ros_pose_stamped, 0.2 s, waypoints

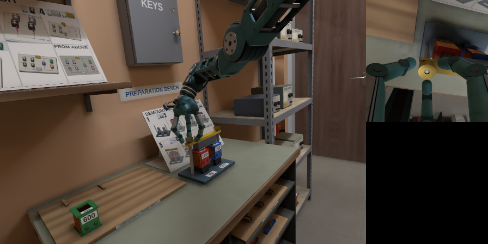R 590 -198 993, 0 0 -100, -41 -91 0, 42, tips 0 -29 153, 25 15 152, -25 15 152. Base. Camera 126 383 1203, 63 -75 -20, -78 -62 -11
pose: {position: {x: 0.5899, y: -0.1980, z: 0.9927}, orientation: {x: 0.978, y: -0.209, z: 0.002, w: 0.001}}
gripper: {position: 0.0420}
thumb: {thumb_x: 0.0000, thumb_y: -0.0295, thumb_z: 0.1529}
index: {index_x: 0.0251, index_y: 0.0145, index_z: 0.1520}
middle: {middle_x: -0.0255, middle_y: 0.0147, middle_z: 0.1520}
base: {forward: 0.0000, left: 0.0000, turn_left: 0.000}

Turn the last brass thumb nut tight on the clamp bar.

pose: {position: {x: 0.5901, y: -0.1982, z: 0.9925}, orientation: {x: 0.978, y: -0.210, z: 0.001, w: 0.001}}
gripper: {position: 0.0389}
thumb: {thumb_x: 0.0000, thumb_y: -0.0255, thumb_z: 0.1529}
index: {index_x: 0.0232, index_y: 0.0135, index_z: 0.1530}
middle: {middle_x: -0.0235, middle_y: 0.0137, middle_z: 0.1530}
base: {forward: -0.0002, left: 0.0000, turn_left: 0.000}
